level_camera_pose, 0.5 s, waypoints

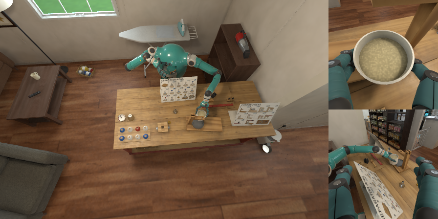R 43 1030 896, 86 29 -43, -44 -1 -90, 126, tips 0 -75 146, 12 74 147, -12 74 147. L 422 1376 582, -24 59 -77, -95 0 30, 93, tips 0 56 146, 12 -54 147, -12 -54 147. Base. Camera 2351, 1 91 42, 100 -1 0
R511757474586529457456499410126t500500500i500500500m500500500 L606844396476559423405500530093t500500500i500500500m500500500 B500500500

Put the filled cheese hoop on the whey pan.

R511758474 L602845386475559423405499530078t500470498i500525499m500523500
